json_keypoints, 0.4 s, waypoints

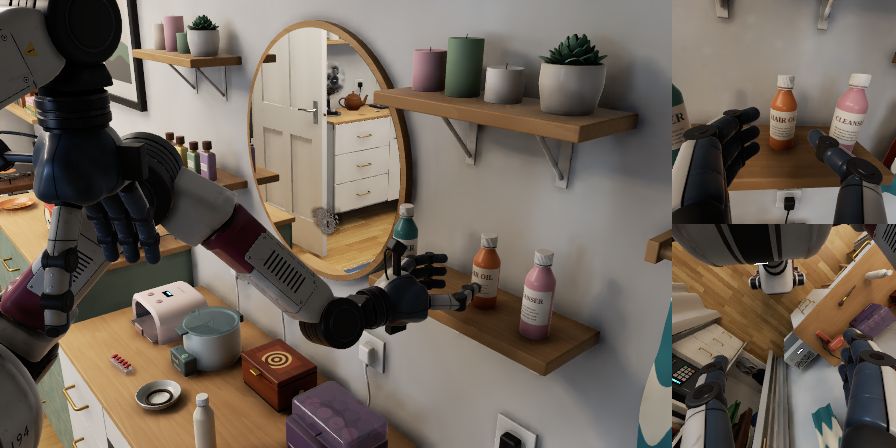R 315 47 235, 0 0 -100, 0 100 0, 126, tips 0 -75 145, 23 74 147, 0 74 147, -23 74 147. L 688 441 66, 76 64 0, 65 -76 0, 55, tips 0 37 145, 23 -36 147, 0 -36 147, -23 -36 147. Camera 596 -452 487, -10 93 -35, 99 11 0
{"right": {"points": [315.1, 46.4, 355.3, 315.1, -26.5, 235.2, 315.2, 119.6, 235.4], "thumb": [0.0, -75.3, 145.1], "index": [23.0, 73.6, 146.7], "middle": [0.0, 73.6, 146.7], "ring": [-23.0, 73.6, 146.7]}, "left": {"points": [595.9, 363.6, 65.5, 711.9, 412.2, 65.7, 663.3, 469.8, 66.0], "thumb": [0.0, 37.3, 145.0], "index": [23.0, -35.8, 146.7], "middle": [0.0, -35.8, 146.8], "ring": [-23.0, -35.8, 146.7]}}

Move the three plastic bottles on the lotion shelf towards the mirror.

{"right": {"points": [315.2, 46.7, 355.3, 315.3, -26.3, 235.2, 315.4, 119.8, 235.3]}, "left": {"points": [645.5, 406.7, 59.1, 763.2, 453.3, 59.3, 711.3, 514.8, 59.6], "thumb": [0.0, 39.9, 145.0], "index": [23.0, -38.4, 146.7], "middle": [0.0, -38.4, 146.8], "ring": [-23.0, -38.4, 146.7]}}
